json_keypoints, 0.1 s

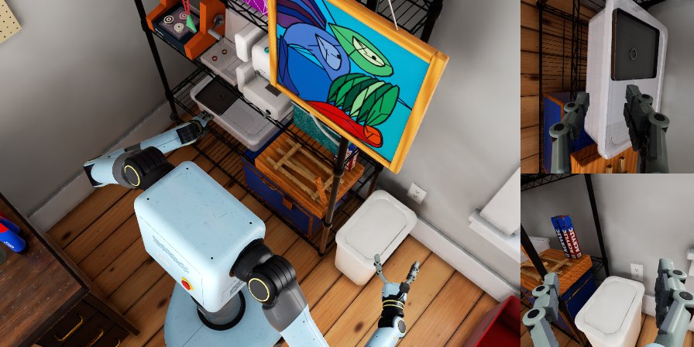R 458 -424 695, 85 52 -10, 51 -85 -12, 104. L 440 471 637, 62 35 -70, 74 2 67, 45. Camera -188 -503 2333, 31 34 -89, 68 -73 -4
{"right": {"points": [356.5, -486.8, 706.3, 426.2, -371.2, 702.4, 489.8, -476.6, 687.0]}, "left": {"points": [365.1, 429.2, 721.4, 463.6, 471.5, 658.6, 415.5, 470.0, 615.4]}}

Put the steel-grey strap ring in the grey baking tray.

{"right": {"points": [356.8, -486.7, 706.2, 426.6, -371.1, 702.1, 490.1, -476.5, 686.8]}, "left": {"points": [361.0, 427.2, 721.7, 459.3, 469.6, 658.6, 411.2, 467.7, 615.5]}}
